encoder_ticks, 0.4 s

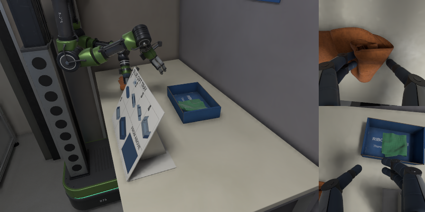R joints 15 -12 123 44 -99 66, 462 -224 201, 50 0 -87, 16 -98 9, 42, tips 0 -30 145, 12 29 147, -12 29 146. L joints -38 -13 98 32 -67 116, 306 -10 22, 0 8 -100, -7 -99 -8, 63, tips 0 40 146, 12 -40 146, -12 -40 147. Torso joints 748. Base. Camera 156 -1223 625, 24 81 -53, 95 -30 -4
2214,1908,3449,2547,925,2801,42,0,-30,145,12,29,147,-12,29,146,1618,1899,3168,2408,1283,3368,63,0,40,146,12,-40,146,-12,-40,147,748,0,0,2048

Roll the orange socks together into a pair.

2214,1908,3449,2547,925,2801,43,0,-31,146,12,29,147,-12,30,147,1626,1894,3172,2405,1277,3363,31,0,25,146,12,-23,146,-12,-23,146,747,0,0,2048
